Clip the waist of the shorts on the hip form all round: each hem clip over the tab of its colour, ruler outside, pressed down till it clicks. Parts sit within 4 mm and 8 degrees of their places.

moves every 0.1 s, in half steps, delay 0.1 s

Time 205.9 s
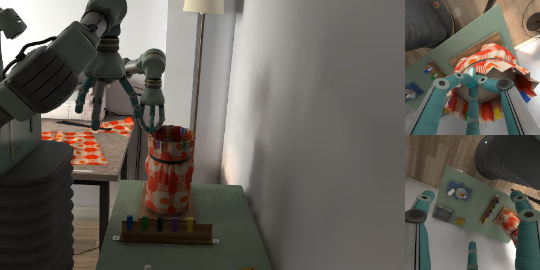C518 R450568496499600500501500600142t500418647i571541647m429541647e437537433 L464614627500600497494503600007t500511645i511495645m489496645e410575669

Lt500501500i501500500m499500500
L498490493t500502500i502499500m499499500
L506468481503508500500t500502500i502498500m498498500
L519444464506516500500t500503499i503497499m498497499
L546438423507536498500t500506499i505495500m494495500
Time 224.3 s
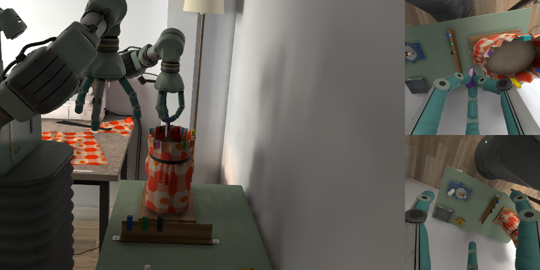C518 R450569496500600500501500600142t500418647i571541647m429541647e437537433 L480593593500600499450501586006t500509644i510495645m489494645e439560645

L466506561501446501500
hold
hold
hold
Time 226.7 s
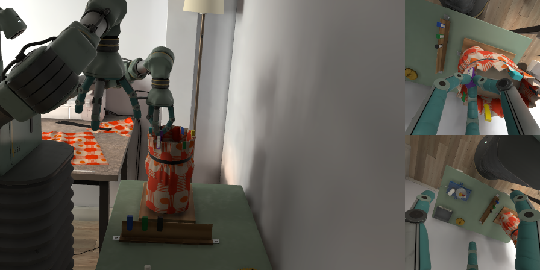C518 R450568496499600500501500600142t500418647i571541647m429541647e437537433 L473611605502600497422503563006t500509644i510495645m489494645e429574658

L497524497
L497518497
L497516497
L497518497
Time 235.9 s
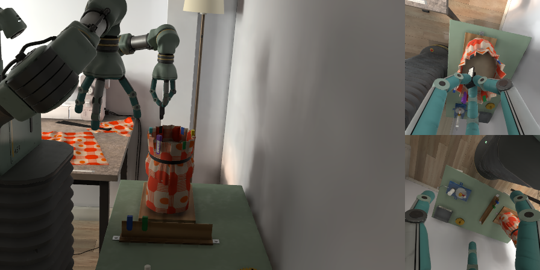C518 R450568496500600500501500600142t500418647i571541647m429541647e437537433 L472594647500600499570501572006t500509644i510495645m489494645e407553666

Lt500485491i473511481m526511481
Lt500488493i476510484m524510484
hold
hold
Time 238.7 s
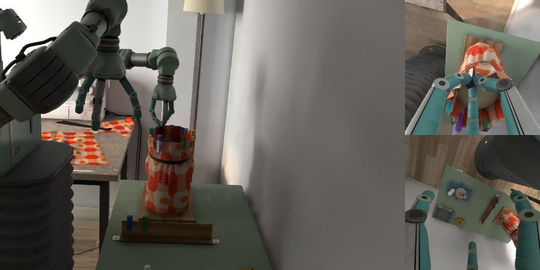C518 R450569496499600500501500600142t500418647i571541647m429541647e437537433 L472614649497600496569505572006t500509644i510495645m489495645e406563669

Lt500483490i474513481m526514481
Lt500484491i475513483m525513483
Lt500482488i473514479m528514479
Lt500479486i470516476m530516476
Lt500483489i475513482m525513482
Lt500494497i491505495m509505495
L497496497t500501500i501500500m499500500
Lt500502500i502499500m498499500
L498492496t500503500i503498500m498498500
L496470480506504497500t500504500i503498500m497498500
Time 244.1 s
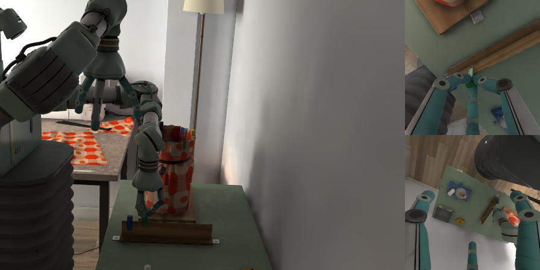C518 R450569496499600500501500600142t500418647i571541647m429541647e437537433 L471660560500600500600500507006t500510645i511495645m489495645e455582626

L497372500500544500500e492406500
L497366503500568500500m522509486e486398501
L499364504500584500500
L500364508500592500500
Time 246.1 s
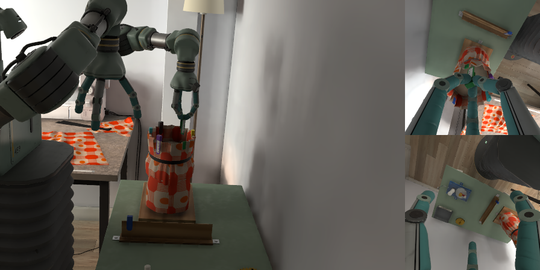C518 R450569496499600500501500600142t500418647i571541647m429541647e437537433 L494593604500600500436500423006t500509644i511495646m489494645e433539640

Lt500490494i477508486m523508485
hold
hold
Lt500489494
L499500499
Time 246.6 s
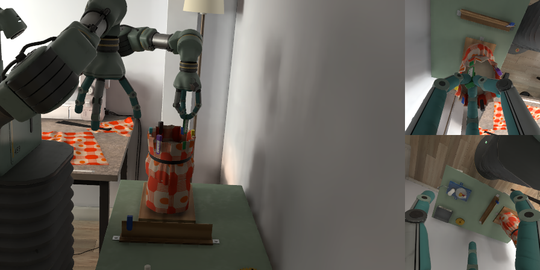C518 R450568496500600500501500600142t500418647i571541647m429541647e437537433 L495594606501600500432500427007t500509644i511494646m489494646e433540640

L498516496506500500500
L498534493510500498500
L498548493
L497550494506500497500
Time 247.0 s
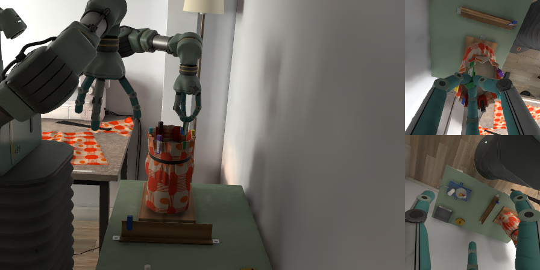C518 R450568496500600500501500600142t500418647i571541647m429541647e437537433 L495597606501600503432503427007t500509645i511494646m489494646e433540640

L496542499
L493534502
L492530503
L494532503
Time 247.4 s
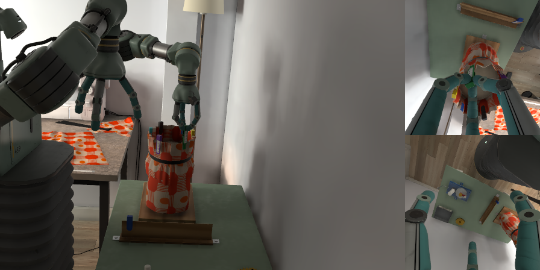C518 R450569496499600500501500600142t500418647i571541647m429541647e437537433 L495604606502600504432505427007t500509645i511494646m489494646e434544641

L497538500t500490494i476508485m524508484
L499542499
L499538499
L499532499
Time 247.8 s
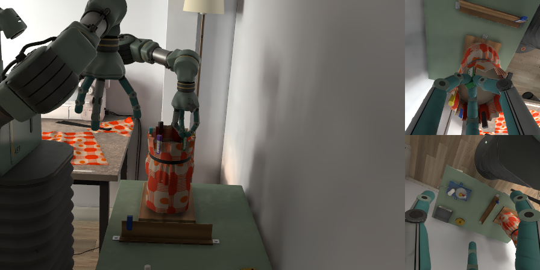C518 R450569496500600500501500600142t500418647i571541647m429541647e437537433 L495610606502600504432505427007t500509645i511494646m489494646e435547643

L497524497
L497520497
L497516500i475508485m525508484
L497520500t500487493i472510482m528511481
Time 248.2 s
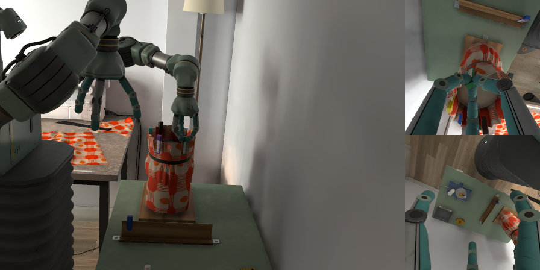C518 R450568496500600500501500600142t500418647i571541647m429541647e437537433 L495614605503600504432505427007t500509644i511494646m489494645e436549644

L499518501t500484491i469512478m531513477
Lt500482489i467514474m534514473
L499510501t500480486i470517475m530517476
L499502501i470517476m529517477
L499496501
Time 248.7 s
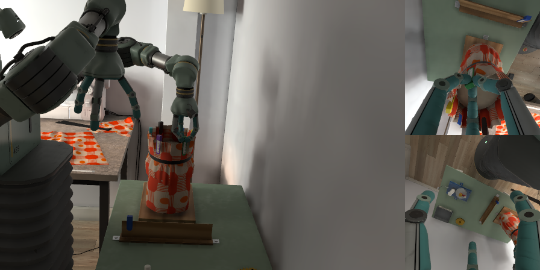C518 R450568496500600500501500600142t500418647i571541647m429541647e437537433 L495614605503600504432505427005t500508644i510495645m489494645e436550644

L499494501t500479486i469516475m531516476
hold
L497494500t500478485i469516474m531516475
hold
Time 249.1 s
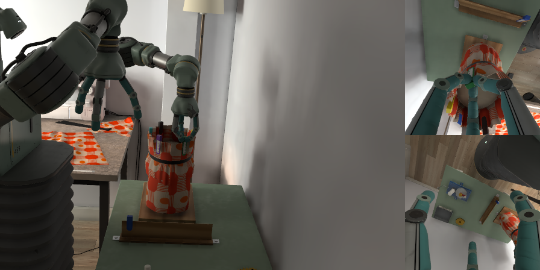C518 R450569496499600500501500600142t500418647i571541647m429541647e437537433 L495614606502600504432505427006t500509644i510495645m489495645e436549644

hold
Lt500483489i475513482m525513482
Lt500494497i491505495m509505495
Lt500501500i501500500m499500500
L496490499499498501500t500502500i501499500m498499500
L490466491494488503500t500502500i502498500m498498500
L480442477492476503500t500503499i502498499m497498499
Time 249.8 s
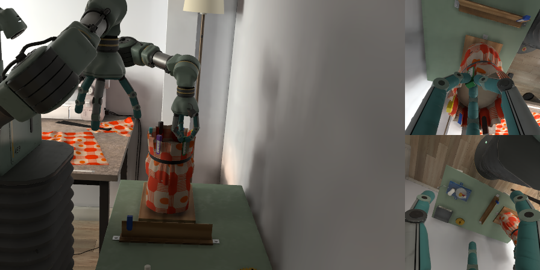C518 R450568496500600500501500600142t500418647i571541647m429541647e437537433 L495614606502600504432504427010t500512645i513495646m487494646e436549644

L461440451492450503500t500507501i505495500m495496501
L439454424496428502500t500508502
L424478405499410501500m497497501
L418494397500402500500t500504501
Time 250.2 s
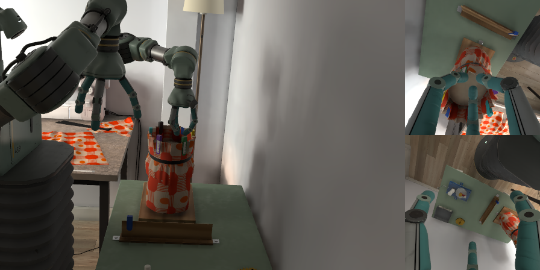C518 R450568496500600500501500600142t500418647i571541647m429541647e437537433 L490606600500600500450500414021t500518645i517491646m483491646e434546643

L417506395500398500500e519498476
L417516395500396500500m499499500e524500470
L418528397500396500500
L420542401499396501500i501500500
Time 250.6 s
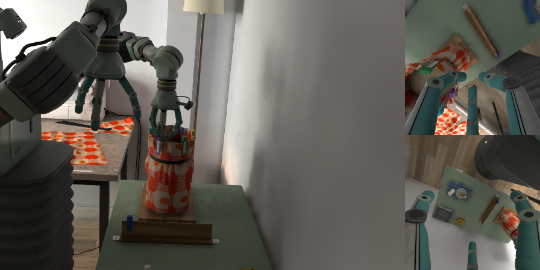C518 R450569496499600500501500600142t500418647i571541647m429541647e437537433 L476607581500600501508501400027t500522646i518489646m481490646e437545638

L426562409497396500500
L435580420497396500500
L444596433500396500500
L455608446500396500500
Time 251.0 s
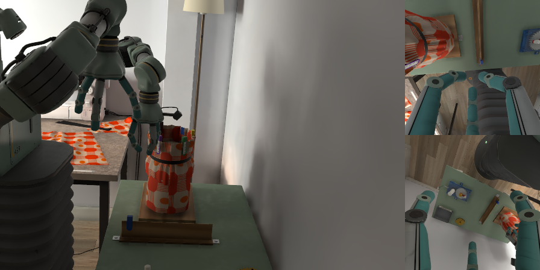C518 R450569496499600500501500600142t500418647i571541647m429541647e437537433 L465617567500600500560500420027t500522646i519489646m481489646e445551632

L462618458500396500500
L472624469499396499500
L479628478499396499500
L485628487499400499500
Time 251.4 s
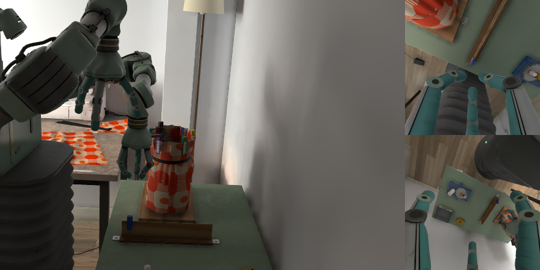C518 R450569496499600500501500600142t500418647i571541647m429541647e437537433 L461633561500600501590501457028t500522646i519489646m481489646e451561628

L491622492499422499500
L494610497500446500500
L496576499
L497542500
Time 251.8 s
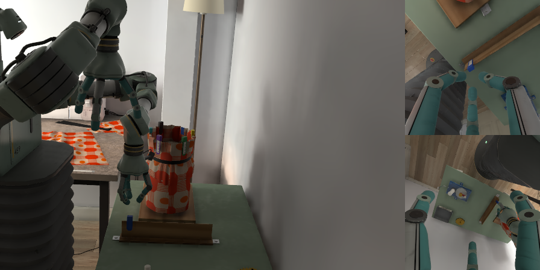C518 R450569496500600500501500600142t500418647i571541647m429541647e437537433 L459653559500600500600500502028t500522646i519489646m481489646e454578627

hold
hold
hold
hold
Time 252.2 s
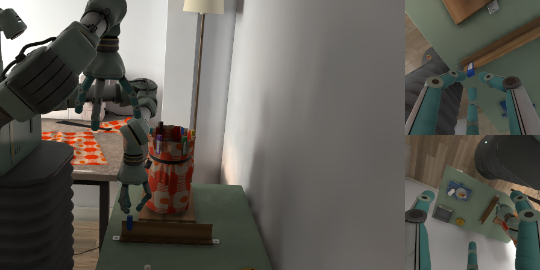C518 R450569496500600500501500600142t500418647i571541647m429541647e437537433 L459659559500600500600500507028t500522646i519489646m481489646e455582626

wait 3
L499496501
hold
hold
L499516501
L497534503499500499500t500498500i498501500m502501500
L496546502t500497499i496502499m504502499
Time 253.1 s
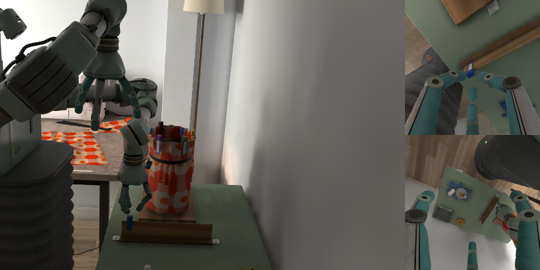C518 R450569496500600500501500600142t500418647i571541647m429541647e437537433 L459661559500600500600500507027t500521646i519490646m481489646e455583626

L497542500t500497500i498501500m502501500
L497530500t500496500i497501500m503502500
L497516500i497501501m503502501
Lt500496501
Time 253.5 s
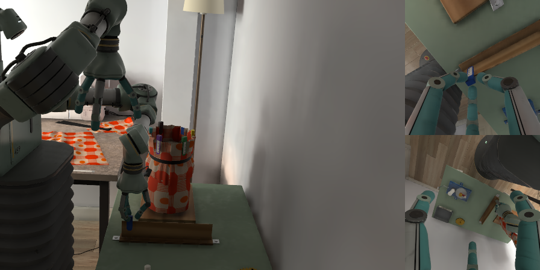C518 R450569496499600500501500600142t500418647i571541647m429541647e437537433 L459666559500600500600500507020t500517646i516491646m484491646e455587626

Lt500496500i496502500m504502500
Lt500495500i496503500m505503500
Lt500495500i496503500
Lt500496498i494504497m506503497
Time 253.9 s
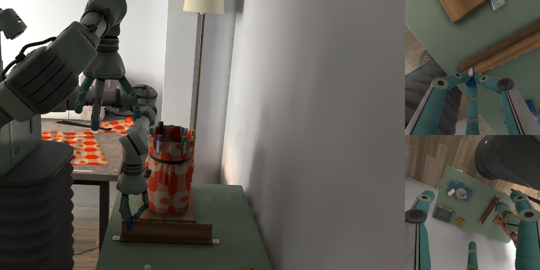C518 R450569496500600500501500600142t500418647i571541647m429541647e437537433 L459667559500600500600500507012t500512647i513493647m488493647e455588626

Lt500486492i481510488m518510488
Lt500479486i473515478m527515478
Lt500482489i476513482m524513482
L499494501t500483489i476513482m524513482
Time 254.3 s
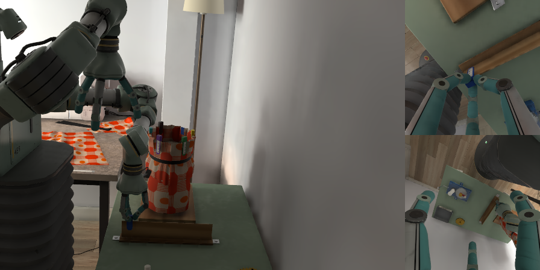C518 R450569496499600500501500600142t500418647i571541647m429541647e437537433 L459667559500600500600500507007t500510645i511495645m489495646e455588626

L499468501t500481488i474513480m526514480
L500434500i473514479m527514479
L499400499e499428501
L497374500500504500500
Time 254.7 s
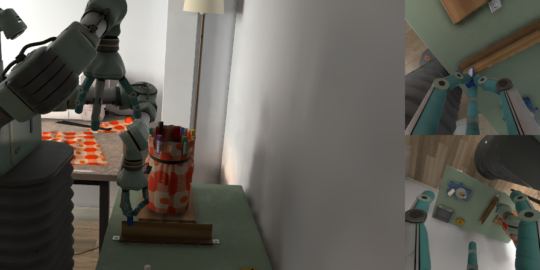C518 R450569496499600500501500600142t500418647i571541647m429541647e437537433 L459662559500600500600500507007t500510645i511495645m489495646e454585627

L497352503500512500500
L499336504501520501500
L501326511501526501500
L504322520501528501500
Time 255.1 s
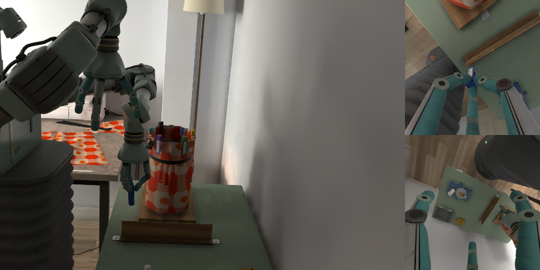C518 R450569496500600500501500600142t500418647i571541647m429541647e437537433 L459639560500600500600500501007t500510645i511495645m489495645e453570628

L509324535500528500500
L515330549500528500500
L525344574500528500500
L533360595499528501500
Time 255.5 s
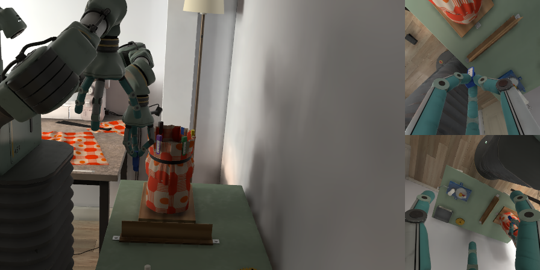C518 R450569496499600500501500600142t500418647i571541647m429541647e437537433 L462609567500600500599500484007t500510645i511495645m489495645e443548634

L542390621499528501500
L550418639500528500500i472513479m528514479
L556452656500528500500
L559474664501528499500
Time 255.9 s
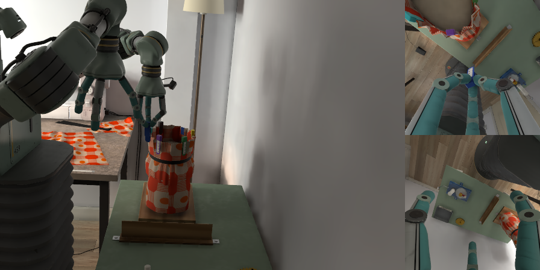C518 R450569496500600500501500600142t500418647i571541647m429541647e437537433 L470594587500600499595500469006t500510645i511494645m489495646e430543645

L559490667503528500500
L562496667503530500500
L561500665503530500500
L561500665501530499500
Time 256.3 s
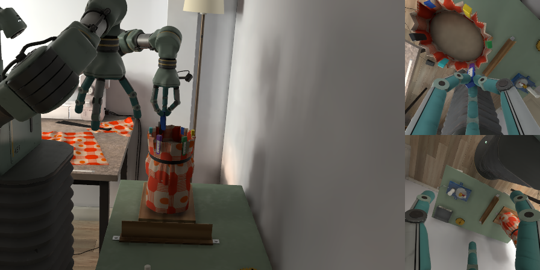C518 R450568496499600500501500600142t500418647i571541647m429541647e437537433 L480593614499600499589500455006t500510645i511494645m489495646e422545653

L559502667501528499500
L559502664501528499500
L553502645501524499500
L543504617503520500500
